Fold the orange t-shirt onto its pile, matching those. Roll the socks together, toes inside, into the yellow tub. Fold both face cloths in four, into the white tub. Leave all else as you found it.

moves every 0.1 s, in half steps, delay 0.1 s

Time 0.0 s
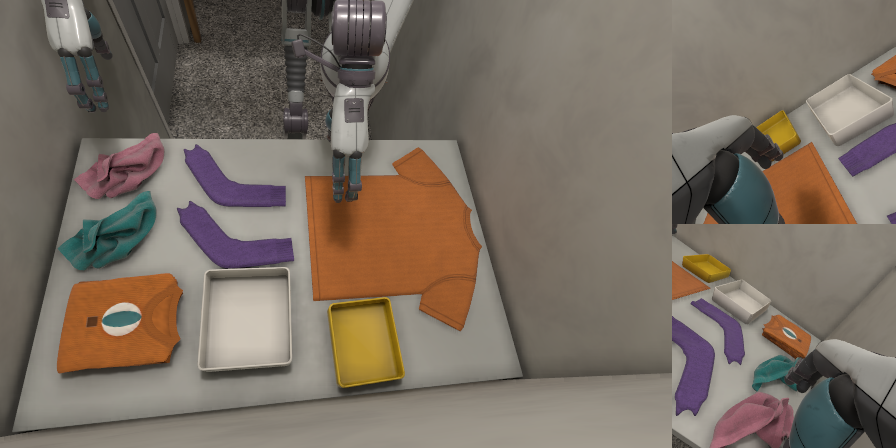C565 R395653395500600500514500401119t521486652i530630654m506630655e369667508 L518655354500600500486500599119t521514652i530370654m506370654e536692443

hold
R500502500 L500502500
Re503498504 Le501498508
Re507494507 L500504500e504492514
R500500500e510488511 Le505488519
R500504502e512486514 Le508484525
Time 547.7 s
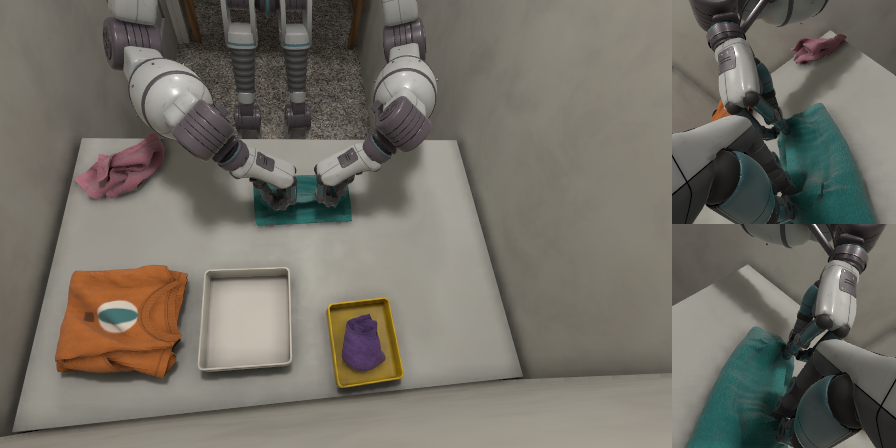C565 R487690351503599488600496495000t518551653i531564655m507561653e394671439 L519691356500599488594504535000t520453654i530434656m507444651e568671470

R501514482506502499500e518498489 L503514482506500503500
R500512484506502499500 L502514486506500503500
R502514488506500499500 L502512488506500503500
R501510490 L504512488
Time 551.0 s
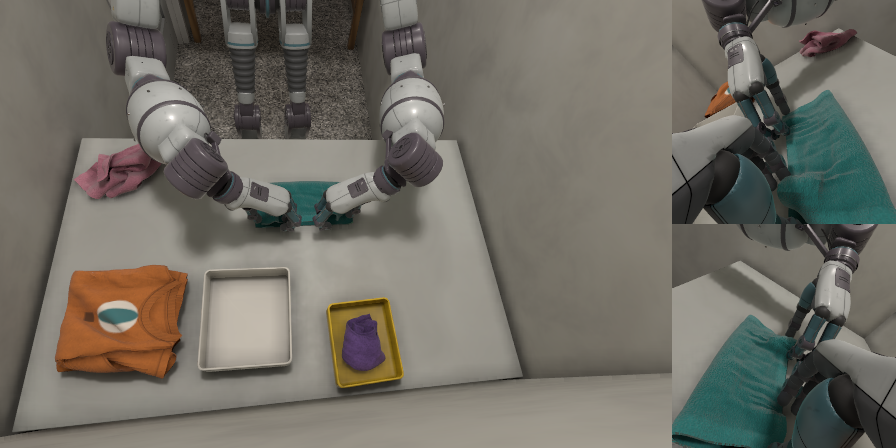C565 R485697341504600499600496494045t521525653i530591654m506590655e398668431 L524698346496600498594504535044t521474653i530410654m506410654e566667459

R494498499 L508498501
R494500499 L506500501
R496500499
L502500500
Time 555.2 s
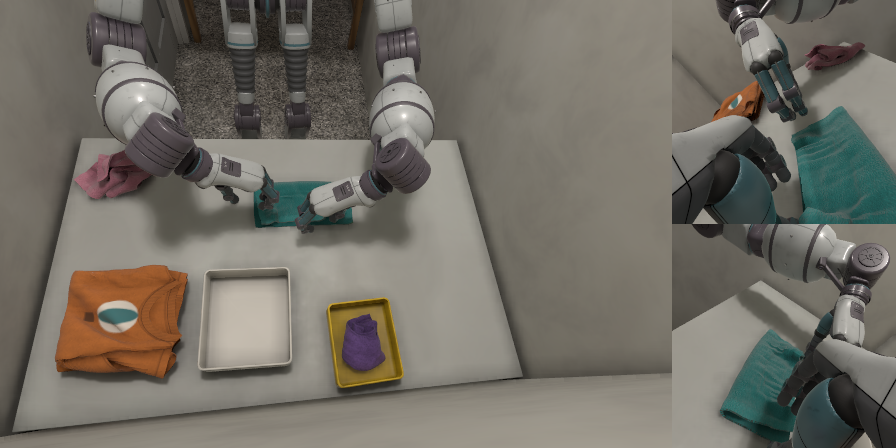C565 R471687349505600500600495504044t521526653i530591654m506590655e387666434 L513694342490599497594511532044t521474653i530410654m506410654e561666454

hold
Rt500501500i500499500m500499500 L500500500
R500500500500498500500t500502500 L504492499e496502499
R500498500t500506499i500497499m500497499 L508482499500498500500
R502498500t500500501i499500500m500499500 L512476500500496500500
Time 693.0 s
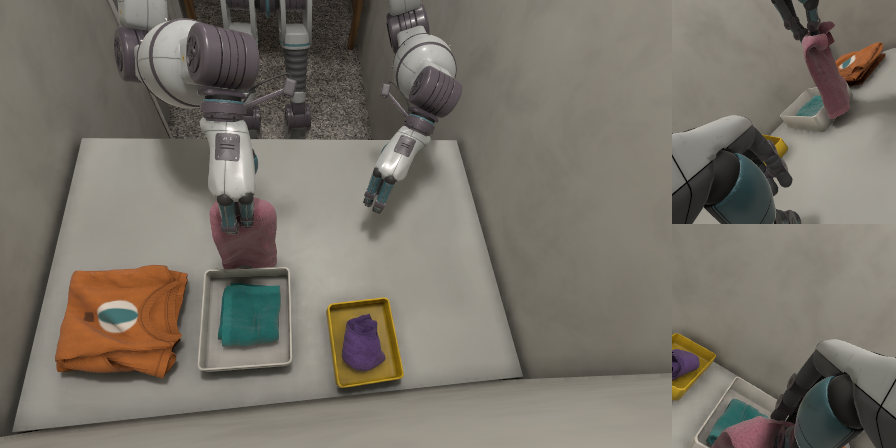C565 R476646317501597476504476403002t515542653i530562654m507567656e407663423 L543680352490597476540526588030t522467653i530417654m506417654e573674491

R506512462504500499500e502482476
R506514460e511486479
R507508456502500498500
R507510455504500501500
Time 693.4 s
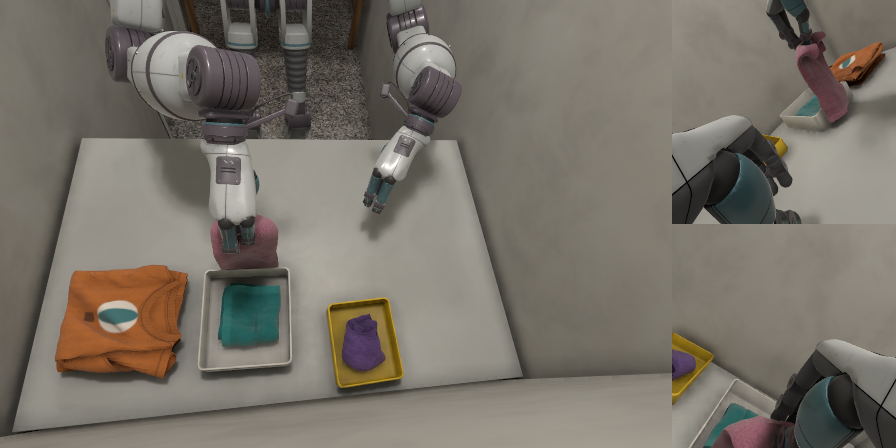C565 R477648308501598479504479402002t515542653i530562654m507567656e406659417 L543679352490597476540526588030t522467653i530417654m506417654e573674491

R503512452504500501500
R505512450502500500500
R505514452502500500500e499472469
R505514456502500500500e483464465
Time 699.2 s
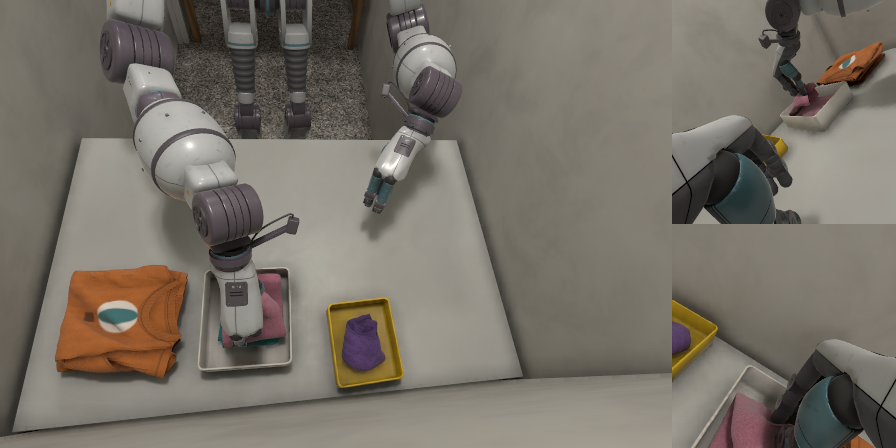C565 R481681280500600500507500400002t515542653i530562654m507566656e414643401 L543680352490597476540526588030t522467653i530417654m506417654e573674491

R499510518508500501500
R500508514508500501500
R500508512
R499504506504500501500
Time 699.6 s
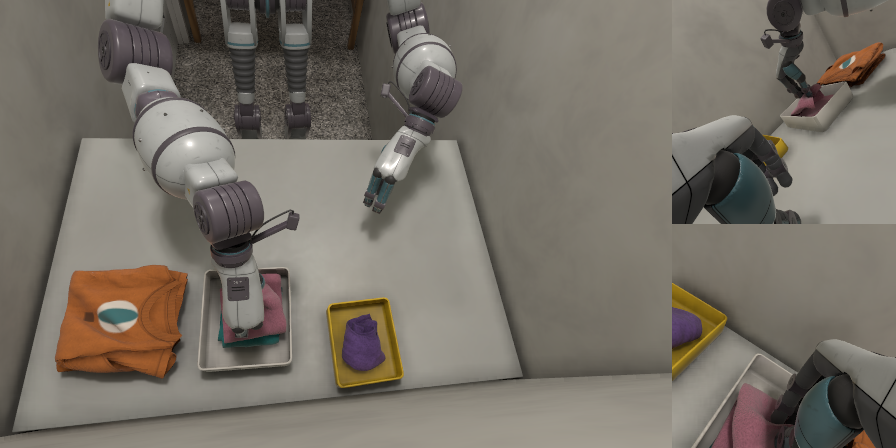C565 R480683284499600506507506400002t515542653i530562654m507566656e413644401 L543680352490597476540526588030t522467653i530417654m506417654e573674491

hold
R500500500
hold
hold
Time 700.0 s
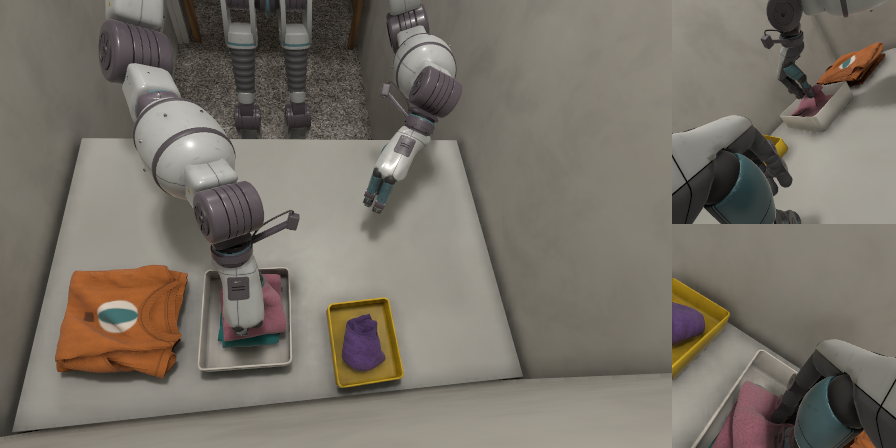C565 R480684285499600507507507401002t515542653i530562654m507566656e413644401 L543680352490597476540526588030t522467653i530417654m506417654e573674491

hold
R500504502
R499508506
R499510508500502500500
R499508506
R500506502500502500500
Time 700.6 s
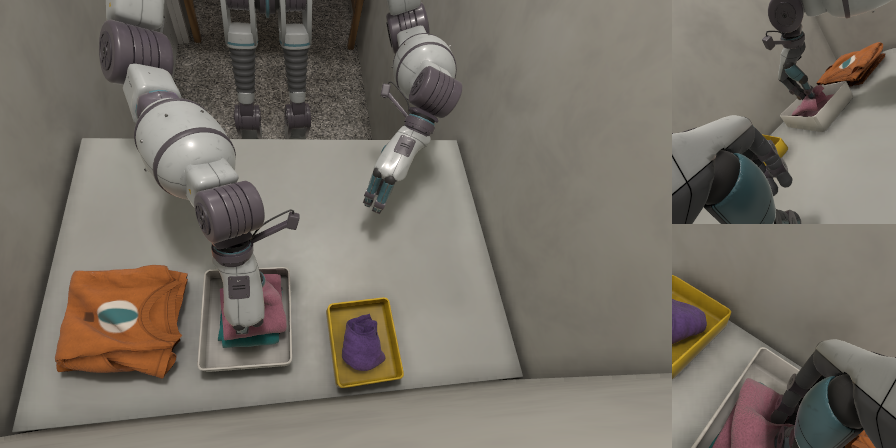C565 R480685286499600507507507400002t515542653i530562654m507566656e413645402 L543680352490597476540526588030t522467653i530417654m506417654e573674491

hold
hold
hold
R499500504m500488494
R499500506t508520493i499496497m499497496
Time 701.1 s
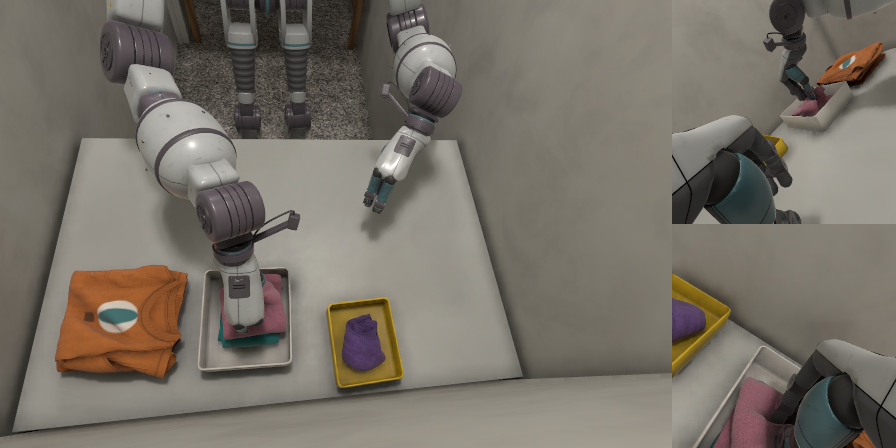C565 R480686286499600507506507400002t515542653i530562654m507566656e413645403 L543680352490597476540526588030t522467653i530417654m506417654e573674491

R499500506t506499499i500515502m499512500
R499500506t506484500i500526501m500518499
R499500506t505479501i500523501m500522500
R499500506i500517500
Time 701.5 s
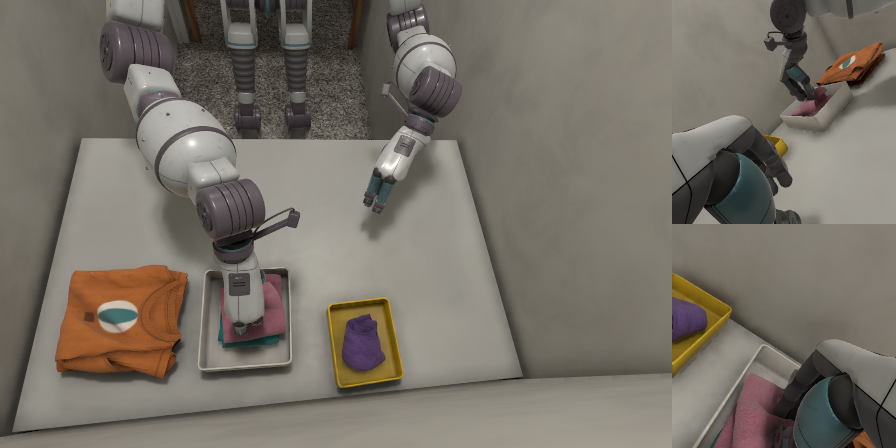C565 R480686288499600507506507400017t520539653i530576655m506577655e413646403 L543680352490597476540526588030t522467653i530417654m506417654e573674491

R499500506t500494500i500507500m500507500
R499500506
R499500506
R499498506
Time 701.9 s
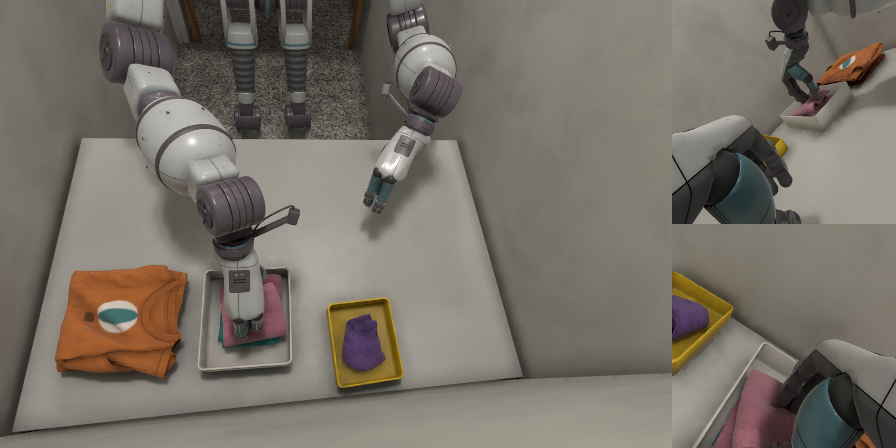C565 R480686289499600507506507400048t522524653i530592655m506592655e412647404 L543680352490597476540526588030t522467653i530417654m506417654e573674491

R499500506
R499500506
R499500506
R499500506
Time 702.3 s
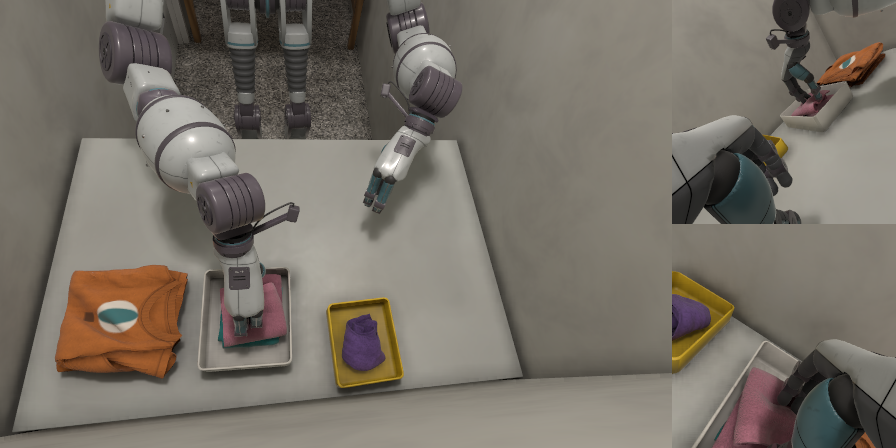C565 R480686290499600507506507400048t521524653i530592655m506592655e411648405 L543680352490597476540526588030t522467653i530417654m506417654e573674491

R499502506
R499500506
hold
hold
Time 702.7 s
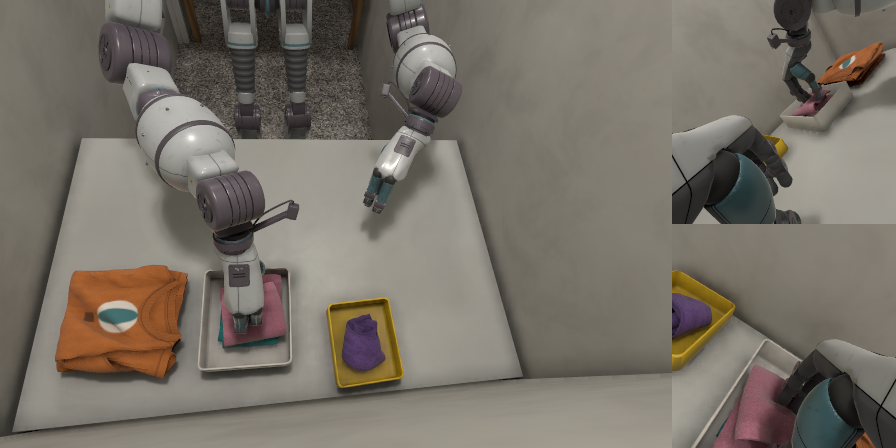C565 R479686291499600507506507400048t521524653i530592655m506592655e411648405 L543680352490597476540526588030t522467653i530417654m506417654e573674491

hold
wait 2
R500494500498500500500
R500486500496500499500
R498480502496500499500
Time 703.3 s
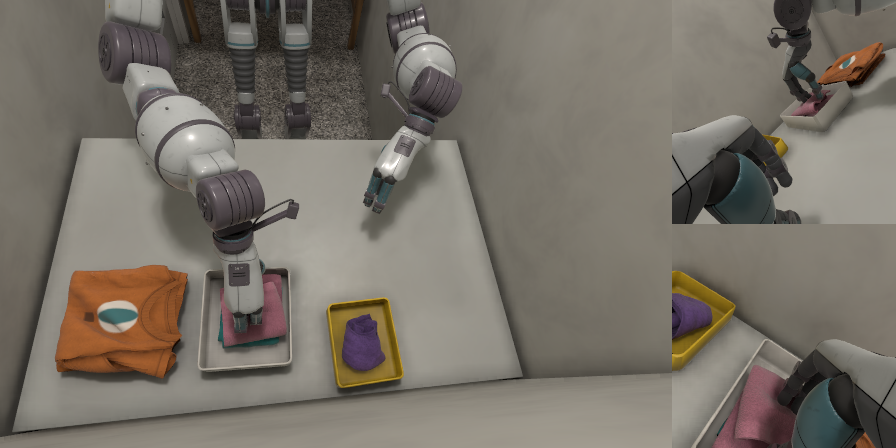C565 R479686291499600507506507400048t521524653i530592655m506592655e410648406 L543680352490597476540526588030t522467653i530417654m506417654e573674491

R498476502494500499500
R496472501494500499500
R492468501492500501500
R488466500490500502500
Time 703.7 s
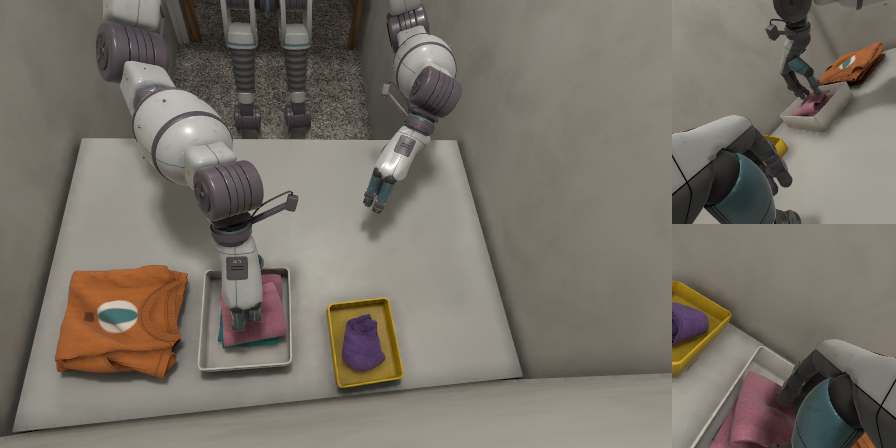C565 R479681291500600503506503400048t521524653i530592655m506592655e409649406 L543680352490597476540526588030t522467653i530417654m506417654e573674491

R484470502487498506500
R481472503487498508500
R477476503487498508500
R477480503489498508500
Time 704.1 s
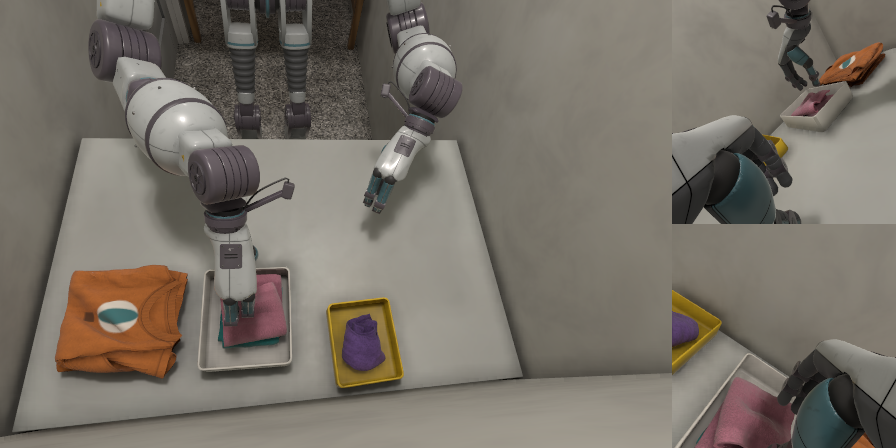C565 R476674291496600494507494400048t521524653i530592655m506592655e404649407 L543680352490597476540526588030t522467653i530417654m506417654e573674491

R477486505491498507500
R481488503493498505500
R482492501495498503500
Re484496500
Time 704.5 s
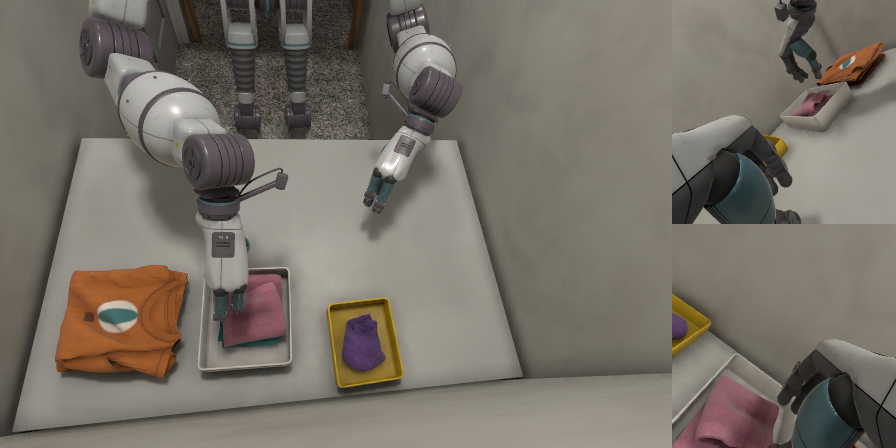C565 R471671292492599487508488401048t521524653i530592655m506592655e399650409 L543680352490597476540526588030t522467653i530417654m506417654e573674491

R496498499498500502500
R500500500
hold
hold
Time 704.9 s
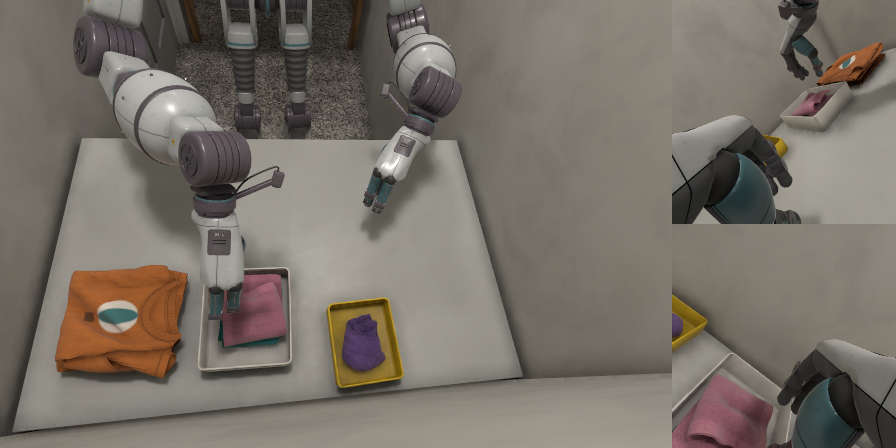C565 R470670292491598485509486401048t521524653i530592655m506592655e397650409 L543680352490597476540526588030t522467653i530417654m506417654e573674491

hold
R506502499504500499500t500497500i500503500m500503500
R512506498509500497500t500494500i500506500m500507500
R517508494512500498500t500491500i500509500m500510500
R519512495513502496500t500491500i500509500m500509500
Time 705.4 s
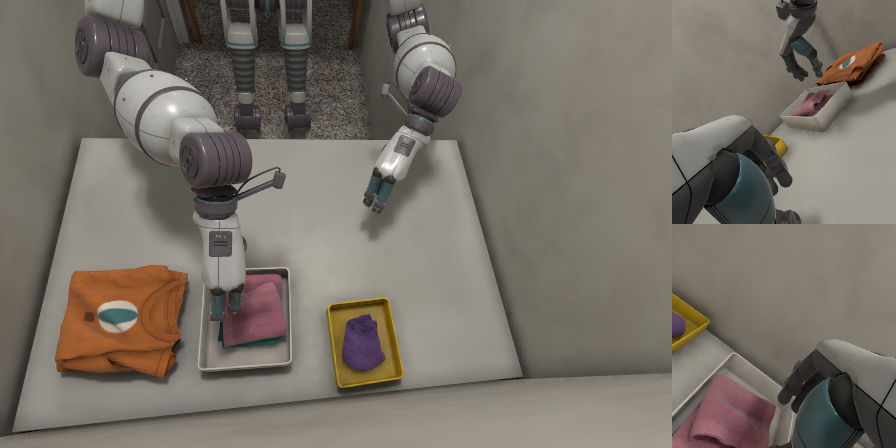C565 R471670292491599488509488401054t521521653i530595655m506595655e399649408 L543680352490597476540526588030t522467653i530417654m506417654e573674491

R521512495515502496500
R521516495519502495500
R521518493521500495500
R519524493523500493500
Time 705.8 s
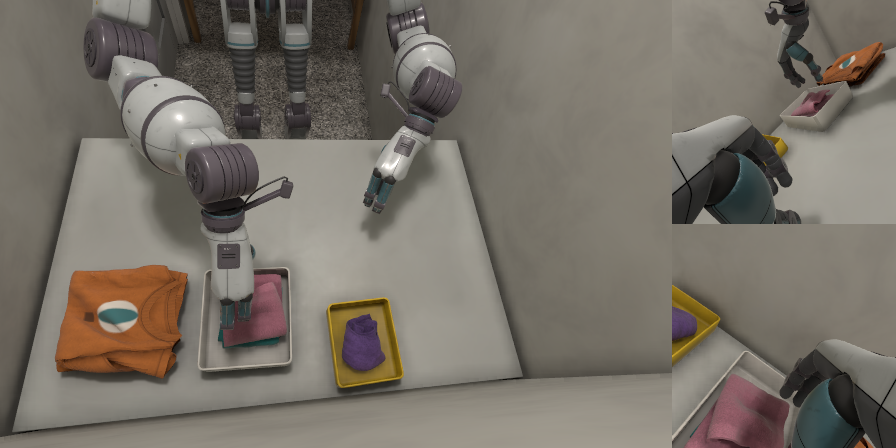C565 R474673291493600497508498400070t521513653i530603655m506604655e405647405 L543680352490597476540526588030t522467653i530417654m506417654e573674491

R515526494521502493500
R507526495517502494500
R502530498510500498500
R500530500
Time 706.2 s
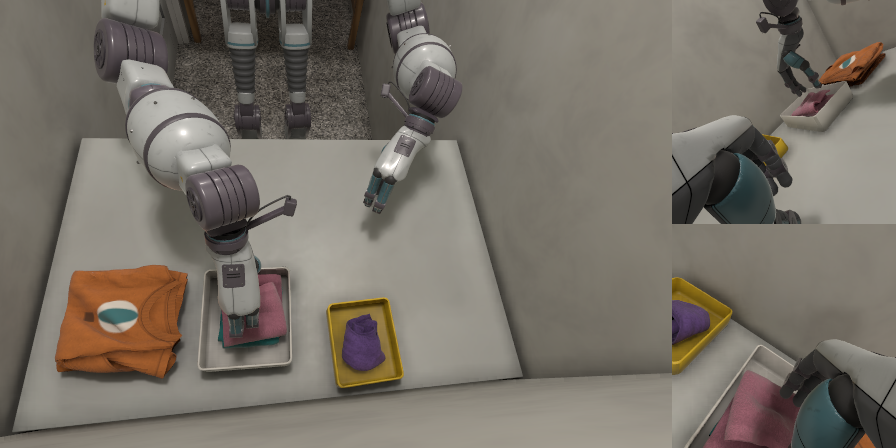C565 R478679291498599514507514401071t521512653i530604655m506604655e412644401 L543680352490597476540526588030t522467653i530417654m506417654e573674491

R500528502
R500528502
R500524502
R500522502
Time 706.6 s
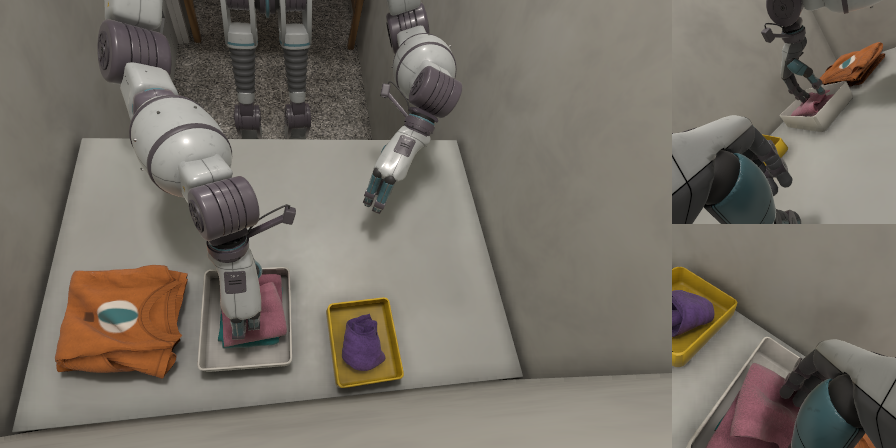C565 R478684291498599516508516402071t521512653i530604655m506604655e413645402 L543680352490597476540526588030t522467653i530417654m506417654e573674491

R500518502
R500516502
hold
hold
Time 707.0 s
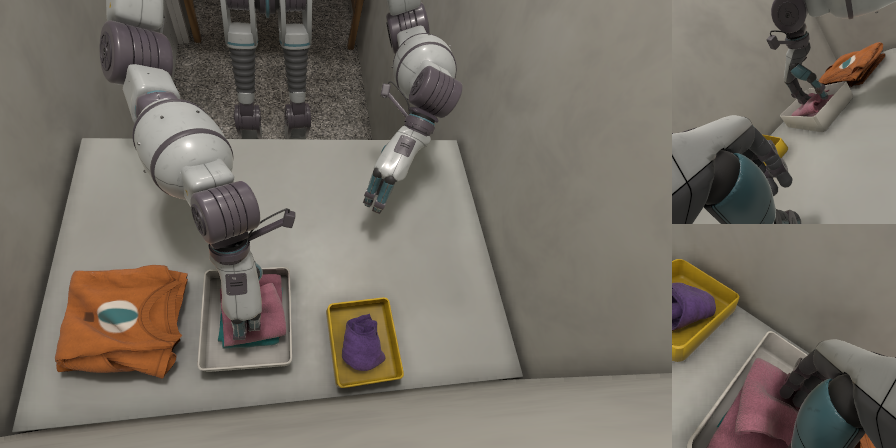C565 R478688291498599516508516402071t521512653i530604655m506604655e413646403 L543680352490597476540526588030t522467653i530417654m506417654e573674491

hold
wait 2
R500504500
R500508500
R500510500
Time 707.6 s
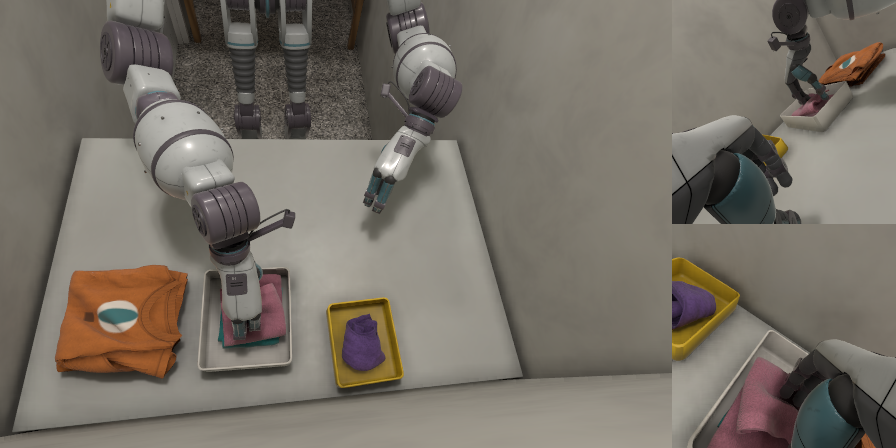C565 R478689291498599515508516402071t521512653i530604655m506604655e413646403 L543680352490597476540526588030t522467653i530417654m506417654e573674491

R500508500
R500506500
hold
Ri500499500
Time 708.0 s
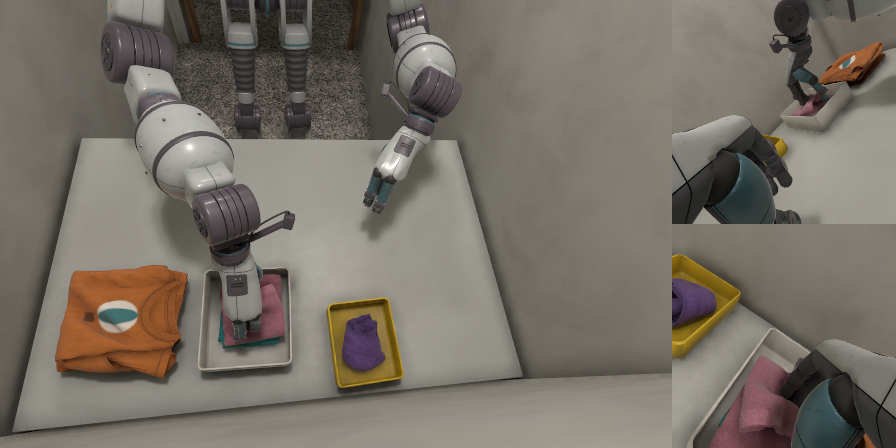C565 R478690291498599515508515402071t521512653i530604655m506604655e413646404 L543680352490597476540526588030t522467653i530417654m506417654e573674491

hold
Rm500499500
R500502500
R500504500
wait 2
Ri500500499
Rm500500499
R500502500
R500504500
R500504500
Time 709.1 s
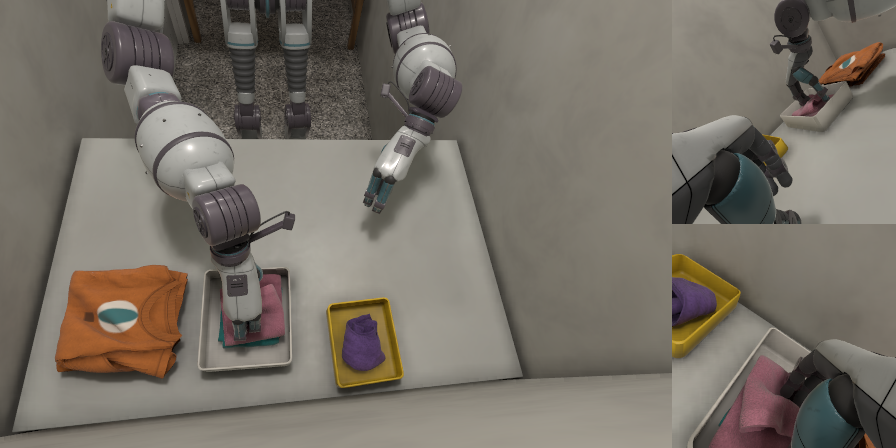C565 R478691291498599515508515401072t521512653i530604654m506604654e413647404 L543680352490597476540526588030t522467653i530417654m506417654e573674491

R500504500i499499501m500500501
hold
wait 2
R500504500
R500506500
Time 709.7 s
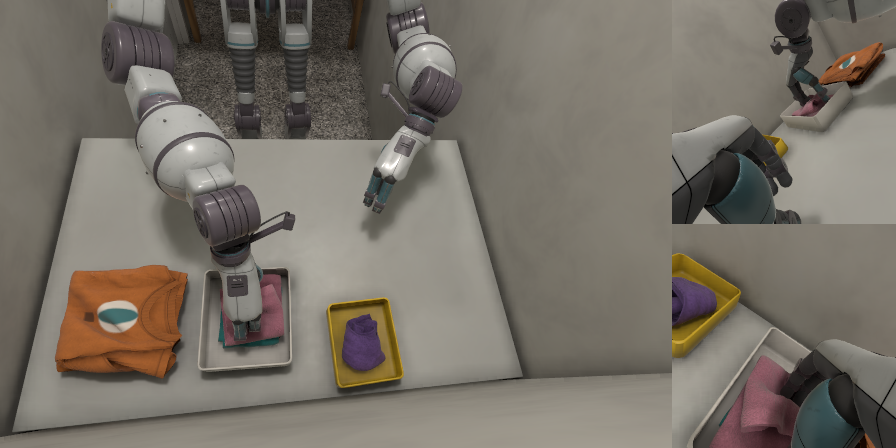C565 R478691291498599515508515401071t521512653i529603655m506604654e413647404 L543680352490597476540526588030t522467653i530417654m506417654e573674491

Ri501500500
hold
hold
R500504498t500504500i500497500m500496500
R501504496t500507500i500493500m500493500
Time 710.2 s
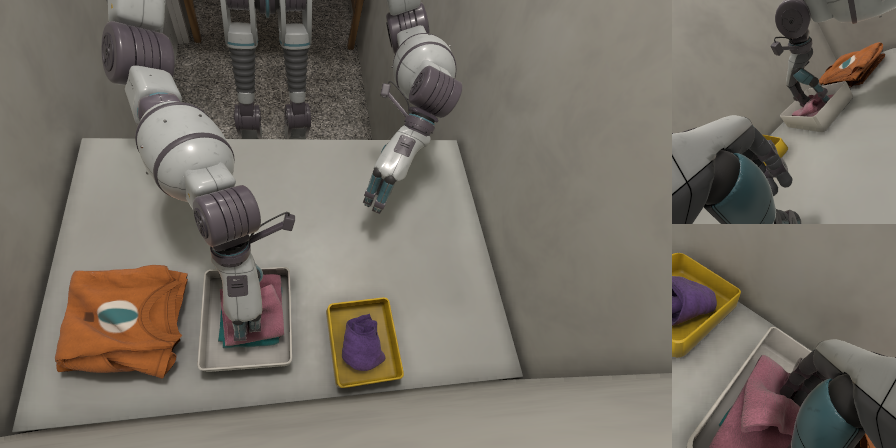C565 R478692291498599515508515401071t521512653i530603655m506604654e413647404 L543680352490597476540526588030t522467653i530417654m506417654e573674491

R501504494t500510500i500490500m500490500
R501502494t500511500i500489500m500489500
R501502494504500501500t500510500i500489500m500489500
R499502494t500503500i500495500m500495500
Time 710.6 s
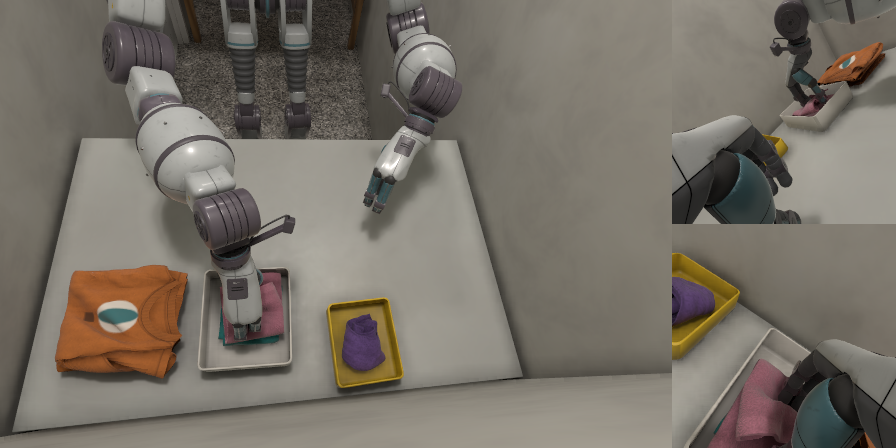C565 R478692290498599515508515401048t521524653i530592655m506592654e414646403 L543680352490597476540526588030t522467653i530417654m506417654e573674491

R501502494t500502500i500496500m500496500
R501502494t500499500i500499500m499500500
R499502492t501508499i500493499m500497500
R499502492t501517496i500488497m500494498
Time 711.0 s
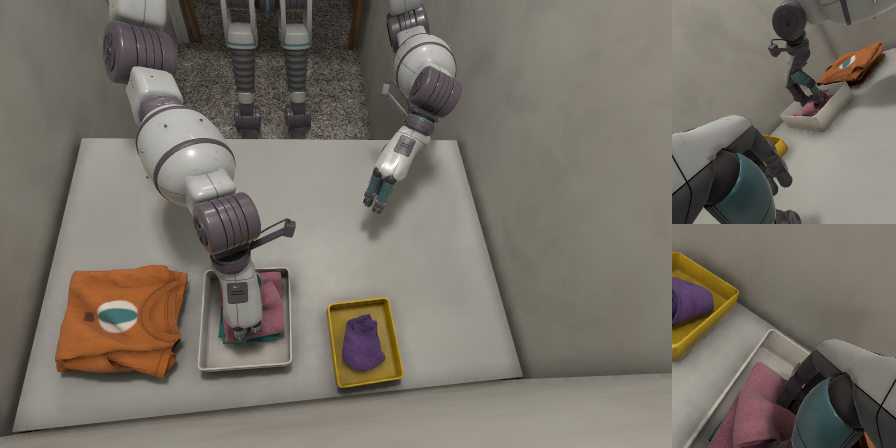C565 R479692289498599517508517402040t521526653i530587655m505587654e415645402 L543680352490597476540526588030t522467653i530417654m506417654e573674491

R499502492502500500500t501517496i500488497
R501502494t500508499i500494499m500497500
R501500496t500499501i500500501
Rt500496501
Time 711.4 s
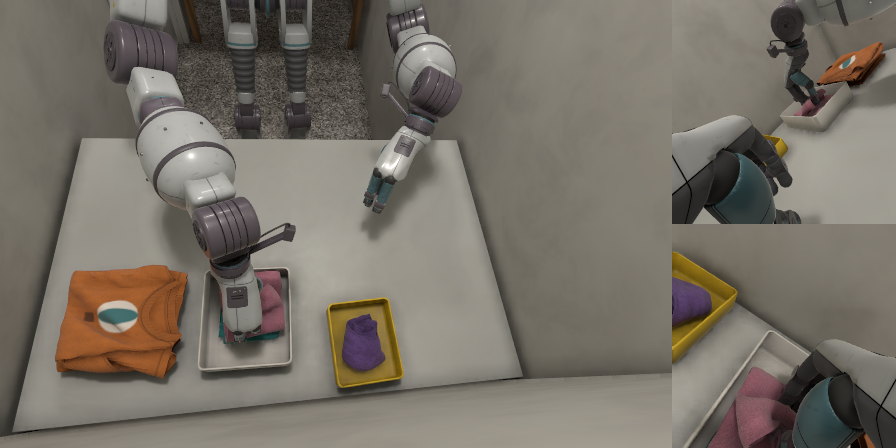C565 R479692287498598517508517402017t522541651i530577653m506580653e416643401 L543680352490597476540526588030t522467653i530417654m506417654e573674491

Rt500496501m500500501
Rt500497501
Rt500497501i500501501
hold
Rm500500501
R500498500498500500500
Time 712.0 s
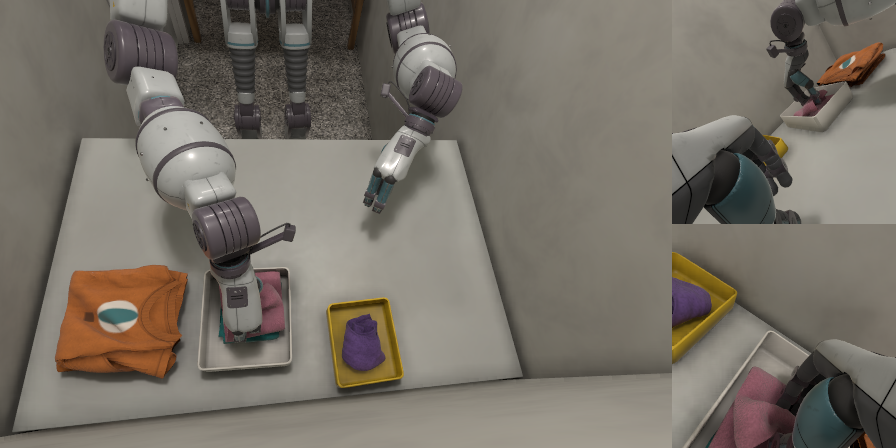C565 R479692287498598517508517402023t522535652i530577654m506580654e416643401 L543680352490597476540526588030t522467653i530417654m506417654e573674491

R500492500496500499500
R500484498494500499500
R500478498492500499500
R500476498490500499500
